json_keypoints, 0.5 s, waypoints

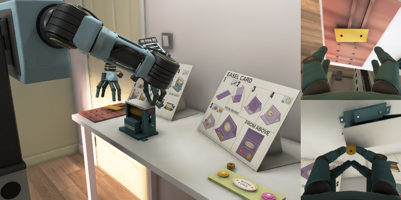R 477 -63 146, 12 -2 -99, 17 99 0, 19, tips 19 -17 130, 19 18 131, -19 7 126, -19 -6 127. L 467 327 85, -18 -4 -98, 24 -97 0, 109, tips 19 62 131, 19 -63 131, -19 -63 131, -19 63 131. Base. Camera -228 -994 479, 57 78 -27, 80 -60 -3
{"right": {"points": [462.9, -60.7, 265.5, 473.9, -82.4, 146.4, 480.4, -44.0, 146.4], "thumb": [19.0, -17.2, 130.2], "index": [18.6, 18.0, 130.8], "middle": [-18.6, 6.8, 126.3], "ring": [-18.6, -5.6, 126.5]}, "left": {"points": [488.7, 331.5, 203.3, 481.8, 264.1, 85.1, 451.4, 389.0, 85.7], "thumb": [19.0, 62.2, 130.9], "index": [18.6, -62.6, 131.0], "middle": [-18.6, -63.0, 131.1], "ring": [-18.6, 62.8, 131.1]}, "base": [0.0, 0.0, 0.000]}

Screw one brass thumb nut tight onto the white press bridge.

{"right": {"points": [462.5, -59.2, 266.3, 484.0, -77.8, 147.2, 468.2, -31.9, 147.1], "thumb": [19.0, -22.4, 130.4], "index": [18.6, 23.3, 131.2], "middle": [-18.6, 11.7, 126.9], "ring": [-18.6, -10.5, 127.1]}, "left": {"points": [488.6, 331.1, 203.4, 481.7, 263.8, 85.3, 451.3, 388.8, 85.9], "thumb": [19.0, 62.4, 130.9], "index": [18.6, -62.5, 131.1], "middle": [-18.6, -62.3, 131.0], "ring": [-18.6, 62.4, 130.8]}}
